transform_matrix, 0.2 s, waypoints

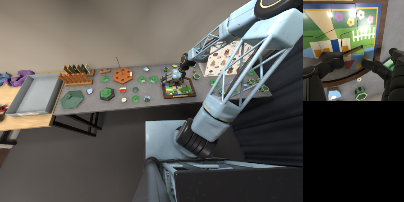R 578 -9 39, 4 23 -97, 6 97 23, 40, tips 0 -34 158, 30 100 174, 0 30 160, -30 101 174. Base. Head -2 63. Camera 3 201 804, 45 -1 -89, -3 -100 0
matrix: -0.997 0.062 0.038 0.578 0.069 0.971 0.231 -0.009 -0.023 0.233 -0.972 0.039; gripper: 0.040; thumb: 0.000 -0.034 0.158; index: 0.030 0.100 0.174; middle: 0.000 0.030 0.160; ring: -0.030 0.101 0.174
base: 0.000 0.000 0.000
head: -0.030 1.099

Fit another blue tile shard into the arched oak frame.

matrix: -0.997 0.062 0.043 0.578 0.071 0.970 0.231 -0.009 -0.027 0.234 -0.972 0.033; gripper: 0.025; thumb: 0.000 -0.031 0.157; middle: 0.000 0.024 0.158; ring: -0.030 0.100 0.174
head: -0.028 1.099
